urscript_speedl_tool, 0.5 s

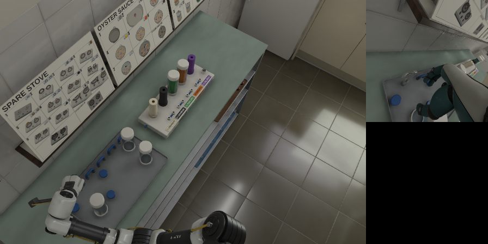R -333 1297 430, 0 100 0, -9 0 100, 50, tips 15 14 124, 24 79 125, 6 79 125, -10 40 66, -22 39 60. Base. Camera 1485, 6 86 51, 100 -8 0

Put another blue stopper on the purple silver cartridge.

speedl(in_tool([-0.002, 0.002, 0.000, 0.00, 0.00, 0.00]), a=5)
rq_move(122)
set_thumb([0.000, 0.000, 0.000])
set_index([0.000, 0.000, 0.000])
set_middle([0.000, 0.000, 0.000])
set_ring([0.000, 0.000, 0.000])
set_little([0.000, 0.000, 0.000])
set_base([0.015, 0.055, -0.001])
